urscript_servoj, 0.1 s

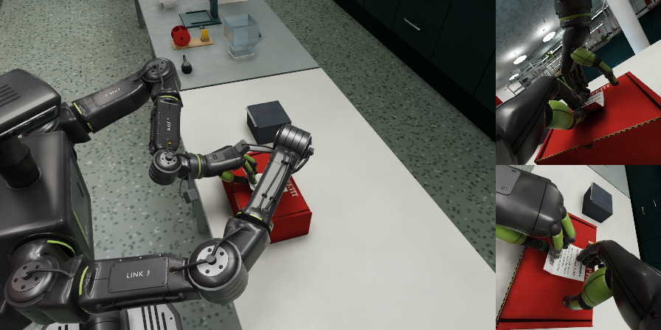R joints 101 21 -84 67 108 -77 -24, 555 -39 117, -6 -13 -99, 31 94 -14, 71, tips 15 4 125, 21 89 125, 4 90 125, -12 90 122, -27 92 108. L joints 103 17 -98 121 29 -101 108, 499 0 118, 59 0 -81, -81 -8 -58, 0, tips 15 -42 124, 24 -51 126, 6 -54 125, -10 -43 56, -22 -41 51. Torso joints 238. Base. Camera 269 -680 866, 23 68 -70, 95 -31 1
servoj([1.7603, 0.3589, -1.4582, 1.1622, 1.8826, -1.3480, -0.4199]) # right
rq_move(67) # right
set_thumb([0.015, 0.004, 0.125]) # right
set_index([0.021, 0.089, 0.125]) # right
set_middle([0.004, 0.090, 0.125]) # right
set_ring([-0.012, 0.090, 0.122]) # right
set_little([-0.027, 0.092, 0.108]) # right
servoj([1.8043, 0.2948, -1.7187, 2.1188, 0.5003, -1.7710, 1.8819]) # left
rq_move(255) # left
set_thumb([0.015, -0.042, 0.124]) # left
set_index([0.024, -0.051, 0.126]) # left
set_middle([0.006, -0.054, 0.125]) # left
set_ring([-0.010, -0.043, 0.056]) # left
set_little([-0.022, -0.041, 0.051]) # left
set_torso([0.238])
set_base([0.000, 0.000, 0.0000])

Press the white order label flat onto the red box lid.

servoj([1.7379, 0.3623, -1.4615, 1.1793, 1.8680, -1.3247, -0.4143]) # right
set_ring([-0.012, 0.091, 0.122]) # right
set_little([-0.028, 0.092, 0.109]) # right
servoj([1.8044, 0.2955, -1.7185, 2.1194, 0.5012, -1.7713, 1.8815]) # left
set_thumb([0.017, -0.056, 0.119]) # left
set_index([0.021, -0.043, 0.123]) # left
set_middle([0.005, -0.049, 0.122]) # left
set_little([-0.021, -0.041, 0.052]) # left
set_base([0.000, 0.000, 0.0002])
